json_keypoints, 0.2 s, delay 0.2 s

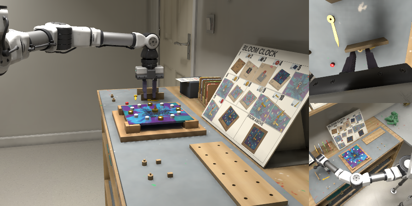R 887 141 858, 0 0 -100, 87 -49 0, 26. Base. Camera 42 -823 1182, 65 71 -27, 74 -67 0
{"arm": {"points": [887.1, 141.3, 978.5, 866.9, 152.5, 858.5, 907.3, 129.6, 858.5]}, "base": [0.0, 0.0, 0.000]}

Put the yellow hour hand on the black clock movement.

{"arm": {"points": [887.1, 141.0, 967.2, 878.3, 145.9, 847.2, 896.1, 135.8, 847.2]}, "base": [0.0, -0.1, 0.000]}
